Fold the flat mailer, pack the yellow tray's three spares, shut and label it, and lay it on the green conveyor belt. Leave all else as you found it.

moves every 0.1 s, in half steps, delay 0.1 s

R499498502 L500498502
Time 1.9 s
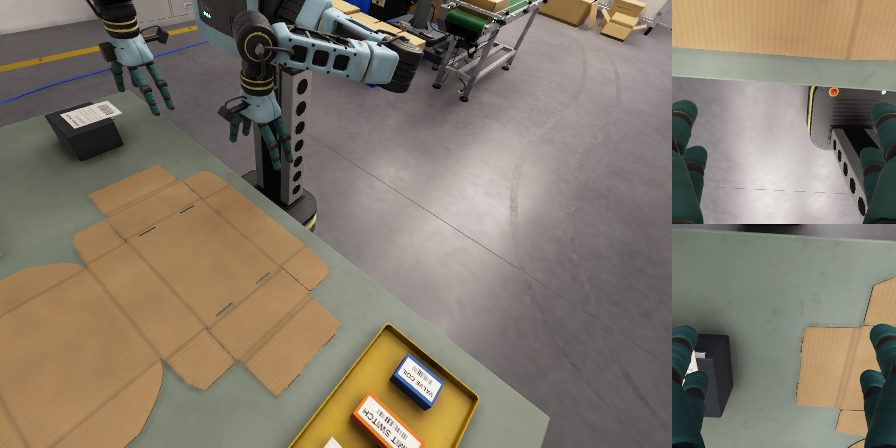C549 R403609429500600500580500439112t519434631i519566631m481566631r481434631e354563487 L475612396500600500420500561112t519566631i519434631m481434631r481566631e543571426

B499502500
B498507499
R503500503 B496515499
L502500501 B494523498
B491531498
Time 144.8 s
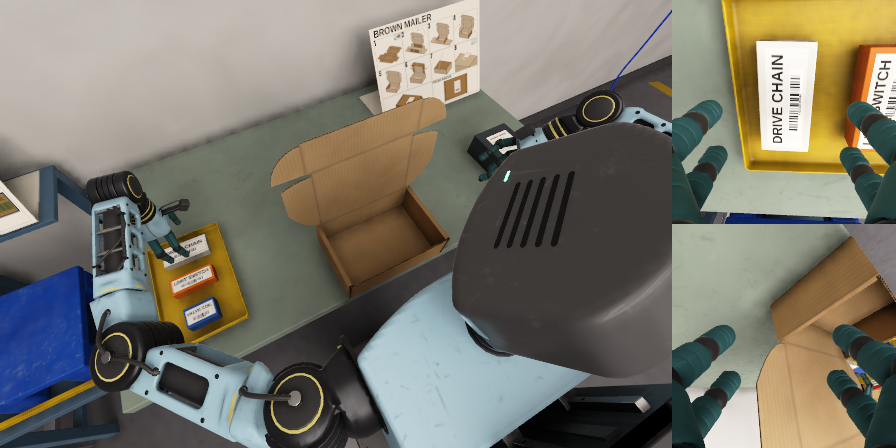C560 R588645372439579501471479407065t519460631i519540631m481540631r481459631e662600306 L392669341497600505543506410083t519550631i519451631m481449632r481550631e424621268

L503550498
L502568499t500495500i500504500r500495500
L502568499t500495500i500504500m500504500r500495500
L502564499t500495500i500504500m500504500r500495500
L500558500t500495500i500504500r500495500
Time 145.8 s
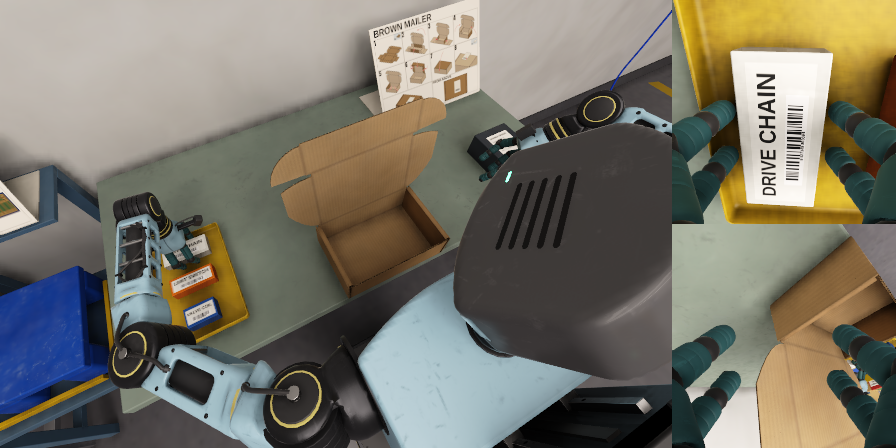C560 R588645372439579501471479407065t519460631i519540631m481540631r481459631e662600306 L392686342497600505543506410061t519537631i519460631m481458631r481538631e426628269

Lt500495500i500505500m500504500r500495500
Lt500495500i500505500m500505500r500495500
Lt499500500i500500499m500505500r500495500
Lt500501500m500505500r500495500
Lt500495499i500507499m500506499r500494499
Lt500485497i500522496m500520496r500480495
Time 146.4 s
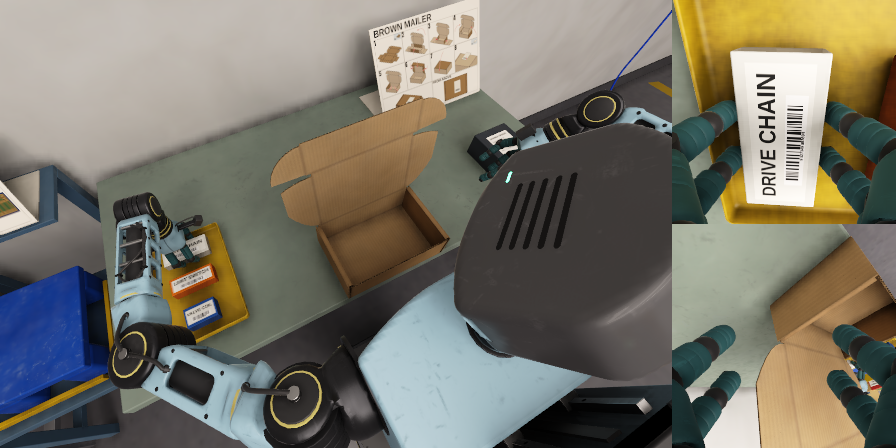C560 R588645372439579501471479407065t519460631i519540631m481540631r481459631e662600306 L392686342497600505543506410052t519532631i519464631m481464631r481532631e426628269

Lt500476493i500535490m500533490r500468489
Lt500475492i500538488m500537488r500464486
L500498497
hold
L499496496
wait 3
L503462498
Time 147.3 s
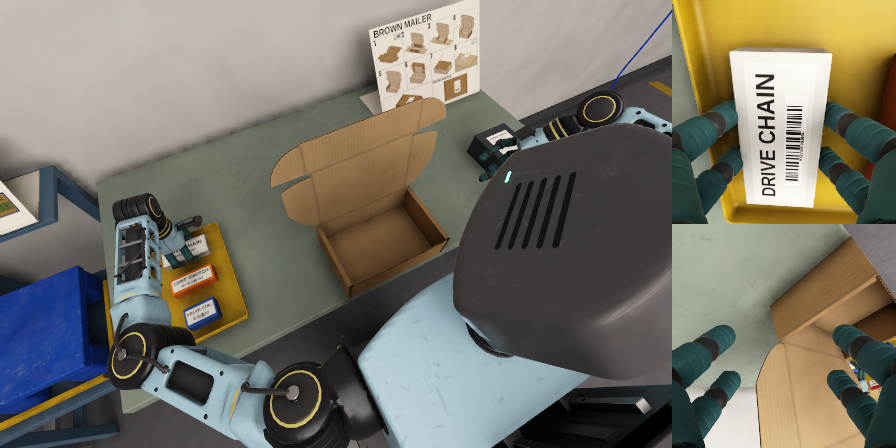C560 R588645372439579501471479407065t519460631i519540631m481540631r481459631e662600306 L392686341497600505543506410049t518530630i519465631m481465631r481530631e425628269

L508428497500502500500
L533404488500512500500
L568404475500526500500
L608422458502542499500e481478430
L637444447502554499500e484480423
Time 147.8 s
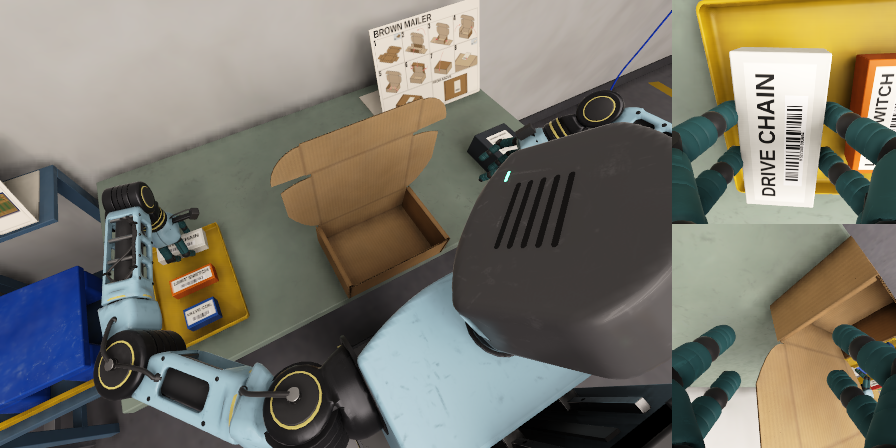C560 R588645372439579501471479407065t519460631i519540631m481540631r481459631e662600306 L397673340497600506537506407049t518530630i519465631m481465631r481530631e423624265

L657458440500560497500
L664464440499564498500
L666466439498564497500
L666466439498564497500
L667466440499564496500
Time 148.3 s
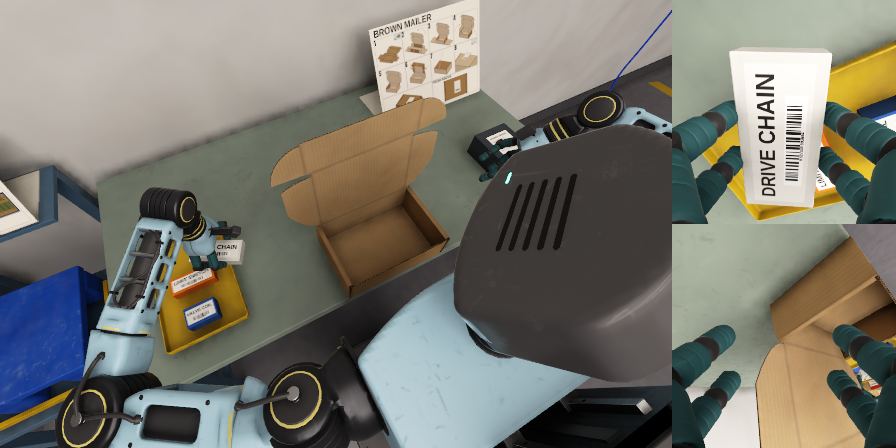C560 R588645372439579501471479407065t519460631i519540631m481540631r481459631e662600306 L428663329499600508496508400049t518530630i519465631m481465631r481530631e421621250

L667468448499564496500
L669474471499560496500
L670480500498554497500e512522605
L671486531498548497500e526524644
L668492554500542497500e544508663
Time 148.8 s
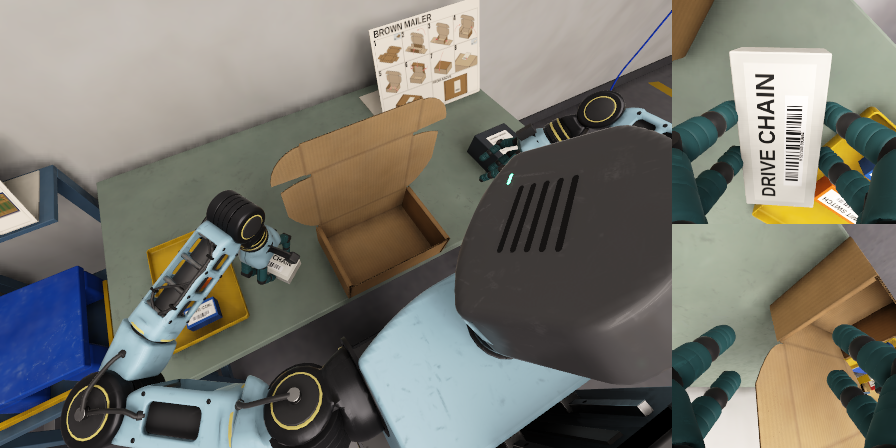C560 R588645372439579501471479407065t519460631i519540631m481540631r481459631e662600306 L463658321503600507454508411049t518530630i519465631m481465631r481530631e422622255

L664494566500538497500e561498666
L664494569500538497500e574476659
L663494572500538497500e589472650
L663496572502536499500e606474638
L663496572503536498500e618484622
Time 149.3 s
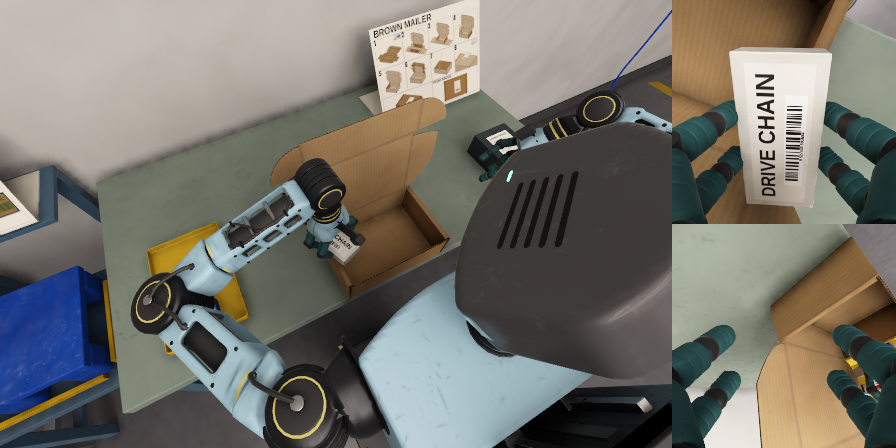C560 R588645372439579501471479407065t519460631i519540631m481540631r481459631e662600306 L497657335505600504431507428049t518530630i519465631m481465631r481530631e434621289

L663496572503536498500e633486608
L659498569503536498500e636488589
L651508565503534498500e639488572
L614540548505526496500e603506543
L573574529505516496500e564524520
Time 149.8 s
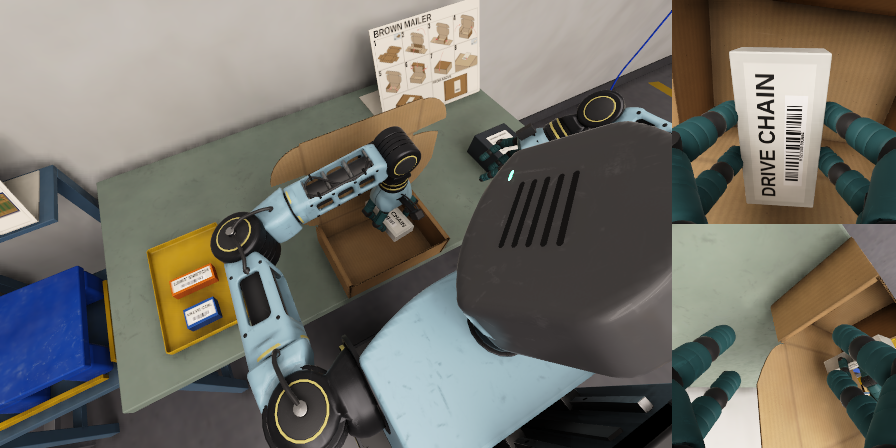C560 R588645372439579501471479407065t519460631i519540631m481540631r481459631e662600306 L530657351507600503415507448049t518530630i519465631m481465631r481530631e462617312

L534600512503508498500
L512608503
L502602499e506560488
L502592496e503552488
L502572496
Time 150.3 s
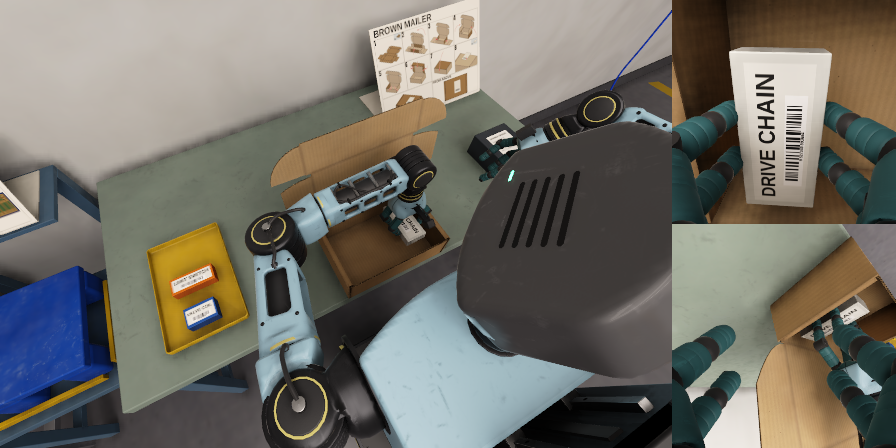C560 R588645372439579501471479407065t519460631i519540631m481540631r481459631e662600306 L540676355507600503411508455049t518530630i519465631m481465631r481530631e470625314

L499554496
L499530496
L498514497
L499504498502500499500
hold
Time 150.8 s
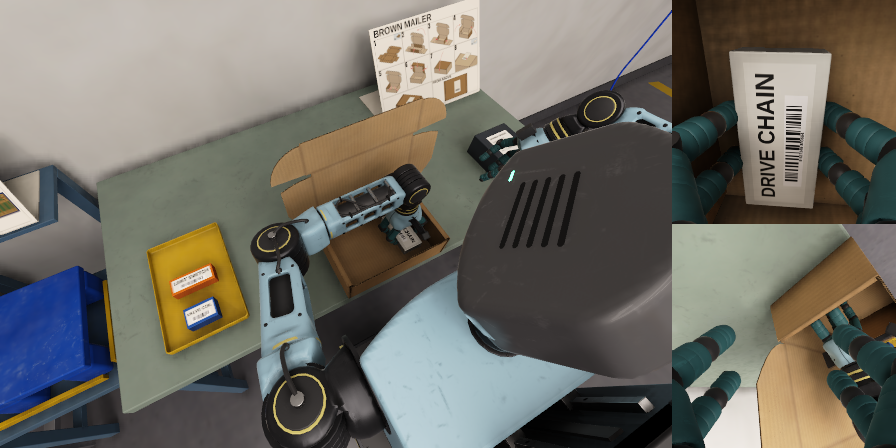C560 R588645372439579501471479407065t519460631i519540631m481540631r481459631e662600306 L540686355508600503411508455048t518530630i519465631m481465631r481530631e471631312

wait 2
Lt500488497i500520496m500520496r500482495
Lt500501500i500501500m500501500r500501500
Lt500502500i500498500m500498500r500502500
Lt500504500i500496500m500496500r500504500
Lt500511500i500490500m500490500r500512500
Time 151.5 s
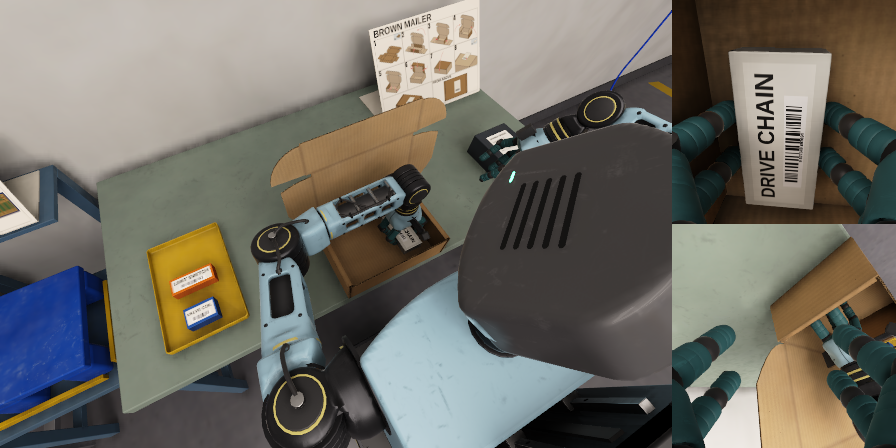C560 R588645372439579501471479407065t519460631i519540631m481540631r481459631e662600306 L540687355508600504411509455053t518532630i519463631m481463631r481532631e471631312

Lt500517500i500486499m500486499r500516500
Lt500512501i500485500m500492500r500512501
Lt500505501i500488499m500498500r500506500
Li500492499
L500498497
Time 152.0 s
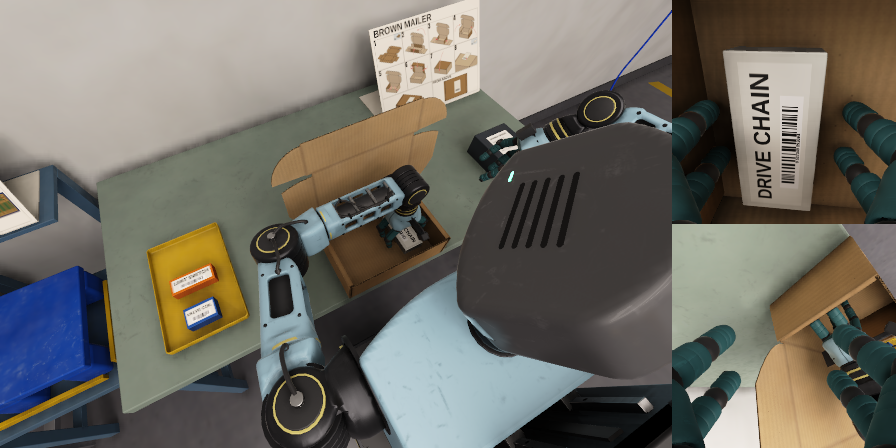C560 R588645372439579501471479407065t519460631i519540631m481540631r481459631e662600306 L540687355508600504411509455083t518547631i519448631m481452631r481546631e470631312

hold
L500496497i500498500
L498476497i500499500
L495440496i500500499
L492410493i500501500
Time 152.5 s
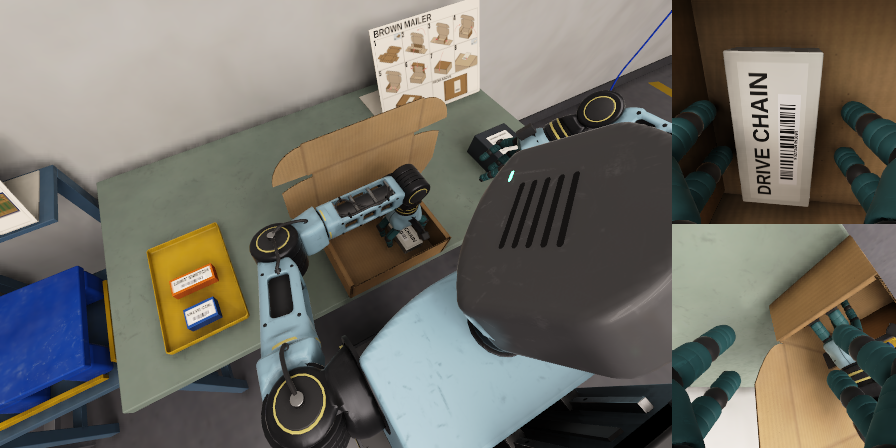C560 R588645372439579501471479407065t519460631i519540631m481540631r481459631e662600306 L540685355508600504411509455084t518546631i519446631m481453631r481546631e470631312

L490394493i500506500
L483392490500498500500i500507501
L469392485498494501500
L440412472498484501500
L401444453497470502500
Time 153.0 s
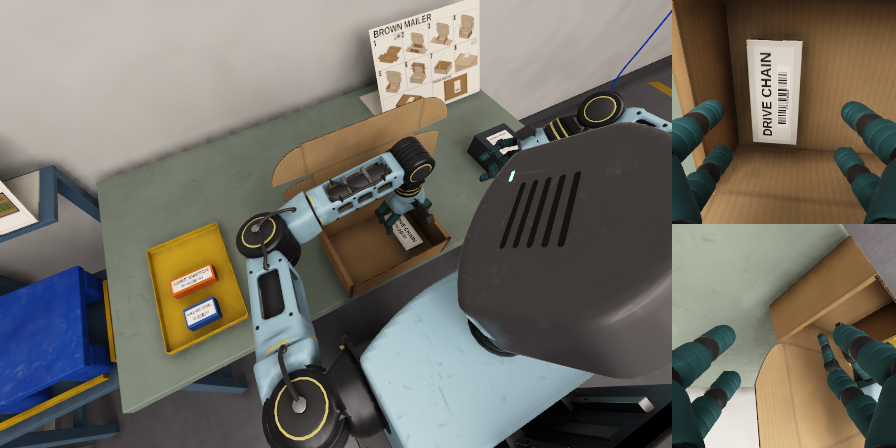C560 R588645372438579501471479407065t519460631i519540631m481540631r481459631e662600306 L536664353508600504412509453077t518546631i519453631m481453631r481546631e467623313

L369474439496460501500e389498442
L349490432496452501500
L345496430494450502500
L344500428494450502500
L345502427492450503500
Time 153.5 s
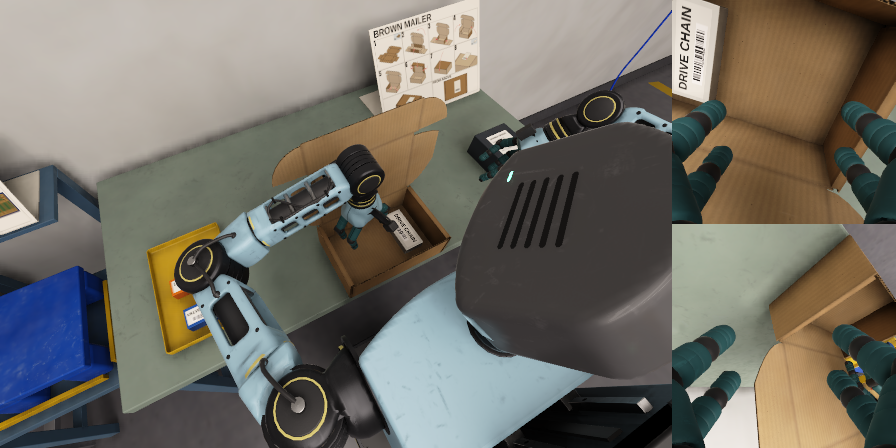C560 R588645372438579501471479407065t519460631i519540631m481540631r481459631e662600306 L508658341507600506430509429077t518546631i519453631m481453631r481546631e444622301

L345500427495450504500
L344500428495450504500
L344500428495450504500
L343504434494448502500
L343508441494448502500
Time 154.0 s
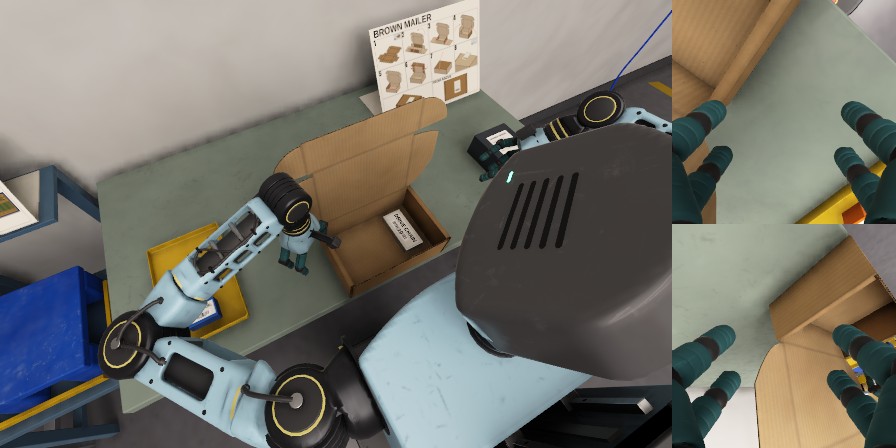C560 R588645372438579501471479407065t519460631i519540631m481540631r481459631e662600306 L476658327504600505460507409077t518546631i519453631m481453631r481546631e425622272

L342514457494446502500
L341522472492446503500
L342528487495444504500
L343532495495444504500e500486453
L344532500495442504500e500490470
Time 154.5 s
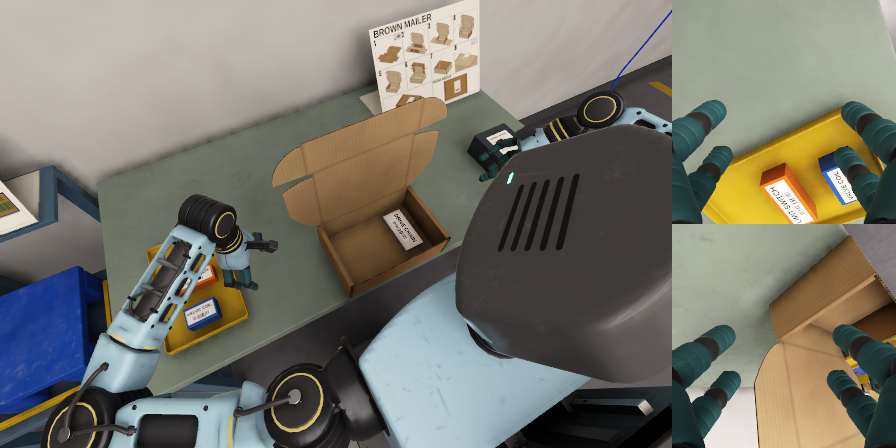C560 R588645372438579501471479407065t519460631i519540631m481540631r481459631e662600306 L443662320503600503498503400077t518546631i519453631m481453631r481546631e421618247

L344534500495442504500
L345534501496444505500
L345536501496444505500
L371530500498454504500
L420518499500470503500
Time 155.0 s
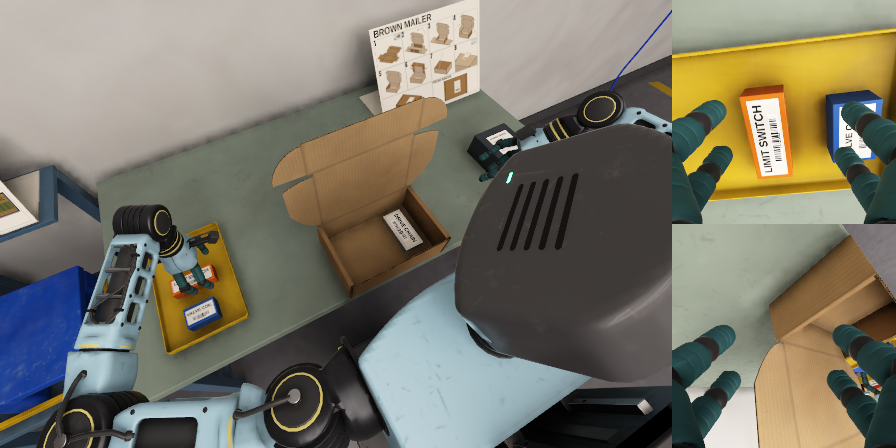C560 R588645372439579501471479407065t519460631i519540631m481540631r481459631e662600306 L411669321501600500537499407077t518546631i519453631m481453631r481546631e421618245

hold
L490502497
hold
hold
hold
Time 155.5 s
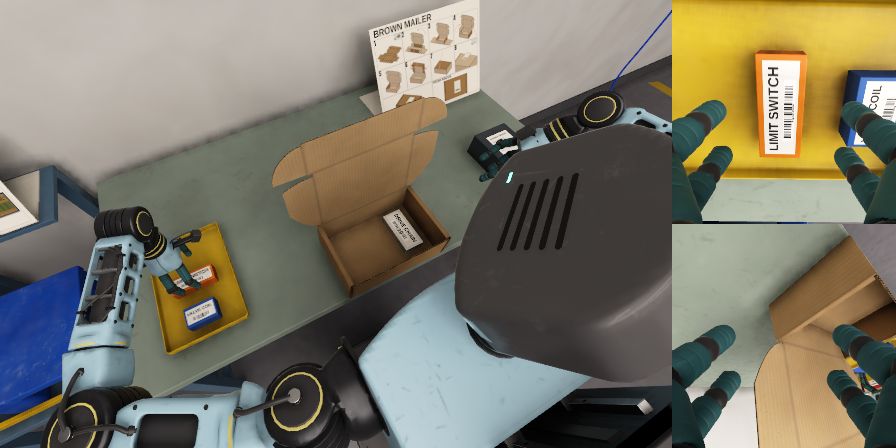C560 R588645372439579501471479407065t519460631i519540631m481540631r481459631e662600306 L404671320500600500546500411077t518546631i519453631m481453631r481546631e421618246

hold
hold
L502500499
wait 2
L498522497t500496500i500504500m500505500r500494500
L496542495500498500500
L496556495t500496500i500504500
L498558497t500496500i500505500m500505500r500494500
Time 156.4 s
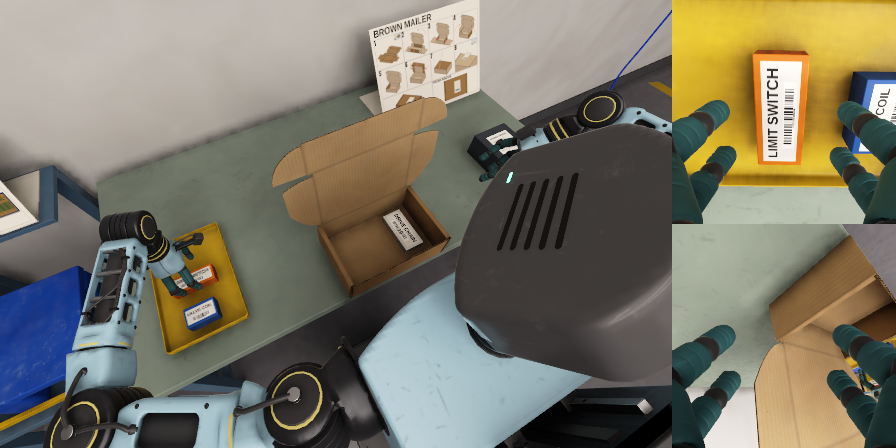C560 R588645372439579501471479407065t519460631i519540631m481540631r481459631e662600306 L404674320500600500546499411072t518543631i519456631m481456631r481543631e421619246

L499556498t500496500i500505500m500505500r500495500
L500552497t500496500i500505500r500495500
L500536497t500496500i500505500m500505500r500495500
Lt500495500i500505500m500505500r500495500
Lt500495500i500505500m500505500r500495500
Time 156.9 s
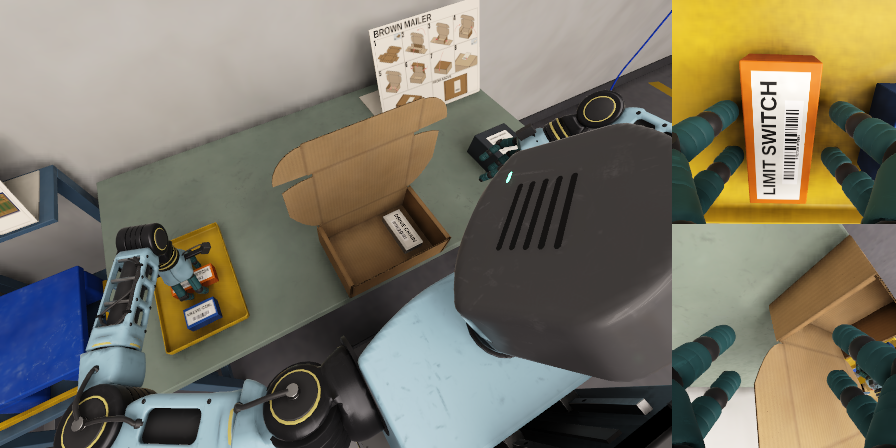C560 R588645372439579501471479407065t519460631i519540631m481540631r481459631e662600306 L403686320500600499547499411059t518537631i519462631m481463631r481535631e421622247

Lt500495500i500505500m500505500r500495500
Lt500495500i500505500m500505500r500495500
Lt500495500i500505500m500505500r500495500
Lt500494500i500505500m500500499r500495500
Lt500494500i500505500m500499500r500495500
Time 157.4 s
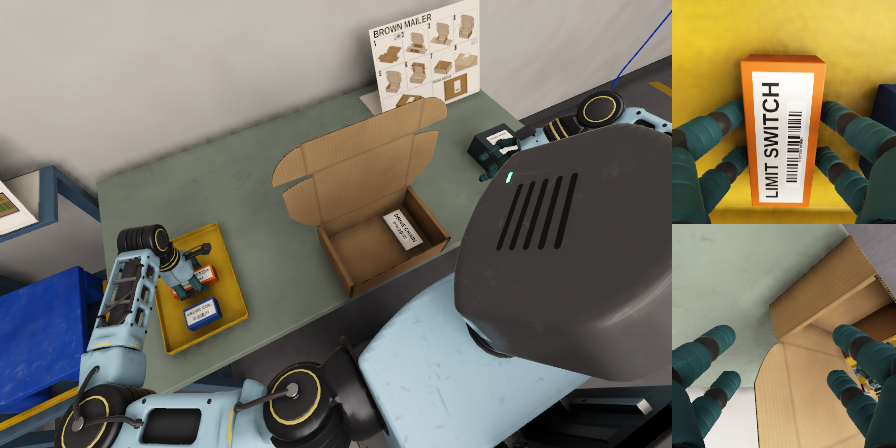C560 R588645372439579501471479407065t519460631i519540631m481540631r481459631e662600306 L403686320500600500546500411045t518530631i519469631m481469631r481529631e421622246

Lt500497500i500501500r500501500
Lt500491497i500515496m500515497r500487497
Lt500483494i500529490m500529491r500474491
Lt500476490i500539483m500538485r500465484
L502480499t500477491i500537484m500536486
L502446499r500466485
